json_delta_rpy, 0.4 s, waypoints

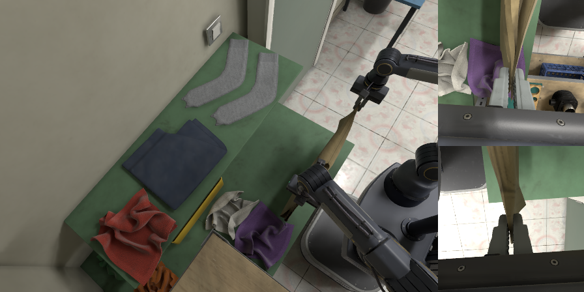R 385 -233 1073, 0 17 -98, 100 -1 0, 5. L 387 199 1073, 0 0 -100, -100 1 0, 6. Base. Camera 406 490 2070, 30 -27 -91, -81 -58 -10

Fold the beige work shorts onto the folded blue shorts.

{"right": {"position": {"x": 0.2, "y": -0.2, "z": 0.2}, "grip": 0.00}, "left": {"position": {"x": 0.1, "y": 0.2, "z": 0.3}, "grip": 0.06}, "base": {"forward": -0.1, "left": -0.1, "turn_left": 0.0}}
